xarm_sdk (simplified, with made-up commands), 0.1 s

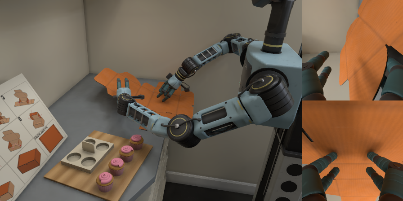R 480 -274 888, 60 6 -80, -10 99 0, 58, tips 18 -38 131, 19 37 131, -19 37 131, -19 -37 131. L 647 -112 955, 41 -90 -15, -6 13 -99, 96, tips 19 57 131, 19 -55 131, -19 -55 131, -19 55 131. Base. Camera 243 933 1463, 22 -87 -45, -97 -26 3
right.set_servo_cartesian([479.8, -273.6, 887.8, 179.9, 36.8, -174.3])
right.set_gripper_position(444)
right.move_thumb(18.3, -37.9, 130.7)
right.move_index(18.6, 36.7, 130.6)
right.move_middle(-18.6, 37.4, 131.3)
right.move_ring(-18.6, -37.3, 131.3)
left.set_servo_cartesian([647.4, -112.0, 954.9, -98.4, 0.2, -155.6])
left.set_gripper_position(729)
left.move_thumb(18.6, 57.0, 130.8)
left.move_index(18.6, -55.0, 131.0)
left.move_middle(-18.6, -54.9, 130.9)
left.move_ring(-18.6, 54.8, 131.2)
base.move(0.0, 0.0, 0.0)

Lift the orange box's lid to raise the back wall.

right.set_servo_cartesian([480.2, -274.2, 880.3, 180.1, 36.6, -174.1])
right.set_gripper_position(438)
right.move_thumb(18.6, -37.1, 131.0)
right.move_index(18.6, 37.7, 131.1)
right.move_middle(-18.6, 37.5, 131.3)
right.move_ring(-18.6, -36.7, 131.3)
left.set_servo_cartesian([648.1, -112.7, 955.4, -98.7, 0.0, -155.6])
left.set_gripper_position(704)
left.move_thumb(18.6, 53.4, 131.2)
left.move_index(18.6, -55.8, 130.7)
left.move_middle(-18.6, -55.0, 131.2)
left.move_ring(-18.6, 55.0, 131.2)
base.move(0.1, 0.1, 0.0)
